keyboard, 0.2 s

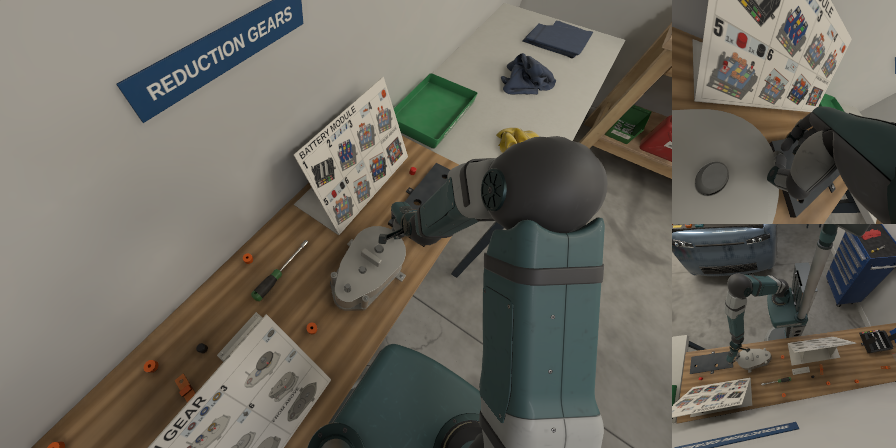R 173 766 444, 0 100 2, -4 -2 100, 4, tips 19 33 106, 18 59 108, 7 44 72. Base. Head 38 59. Camera 841, 0 86 51, 100 0 0

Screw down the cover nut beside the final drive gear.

> x2 thumb -8 2 0 index 7 -3 0
